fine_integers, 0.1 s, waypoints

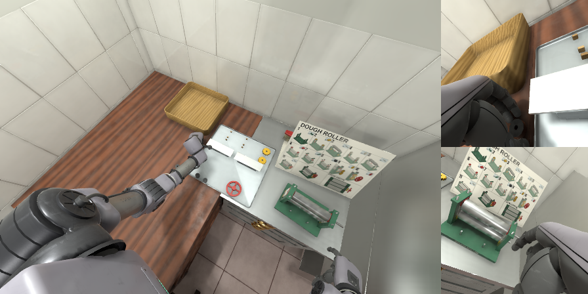R 390 -290 218, 0 0 -100, 100 0 0, 62, tips 15 -6 124, 25 99 125, 5 44 74, -11 40 66, -27 37 59. L 479 463 17, 0 0 -100, -72 -70 0, 32, tips 15 -23 124, 23 -71 125, 5 -70 125, -11 -40 66, -27 -38 59. Base. Head 43 63. Camera 206 43 939, 33 31 -89, 68 -73 0
39021,-29021,21776,22224,22186,9,6234,1471,-617,12397,2524,9854,12545,500,4381,7392,-1133,4031,6591,-2698,3728,5938,47852,46333,1675,28927,-12211,2,3220,1465,-2315,12432,2261,-7063,12497,500,-7007,12522,-1130,-4006,6608,-2708,-3779,5933,0,0,0,7531,10988

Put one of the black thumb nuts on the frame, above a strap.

39043,-29023,21742,22255,22117,46,6252,1460,-624,12394,2485,9847,12545,500,4380,7356,-1135,4030,6601,-2723,3807,5890,47926,46256,1676,29007,-12071,-10,2217,1465,-2915,12432,2261,-6663,12497,500,-6487,12524,-1151,-3989,6524,-2728,-3748,5892,0,-27,-1,7531,10988
